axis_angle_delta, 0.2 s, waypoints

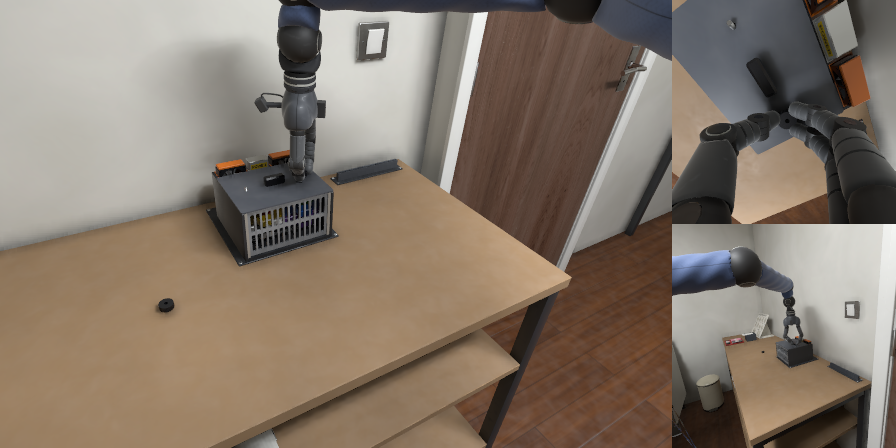R 947 -110 945, 5 -3 -100, 83 -55 6, 11, tips 0 -16 175, 15 16 177, -15 19 177. Base. Camera 187 274 1388, 70 -44 -56, -51 -86 4

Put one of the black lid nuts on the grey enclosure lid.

position: 0.0 -0.1 -0.1; rotation: -0.01 -0.01 -1.00 0.3; gripper: 0.0; thumb: 0.0 3.0 -1.6; index: 0.0 -2.2 -1.0; middle: 0.0 -3.1 -1.5
base: 0.0 0.0 0.0
